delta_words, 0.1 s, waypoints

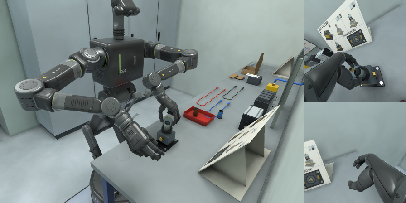R 46 468 540, 70 69 18, 25 0 -97, 50, tips 15 14 124, 24 79 125, 6 79 125, -10 41 66, -21 39 59. L 109 519 803, 0 100 0, -94 0 35, 42, tips 15 -19 124, 23 -76 125, 5 -75 125, -10 -41 61, -21 -39 55. Base. Camera 1516, 3 46 89, 100 -6 0

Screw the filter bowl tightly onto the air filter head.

R near 1 ccw 1t500500500i500500500m500500500r500500499l500500500 L right 2 cw 40 close 14t502465489i498518496m500517495r500500498l500500499 B500500500
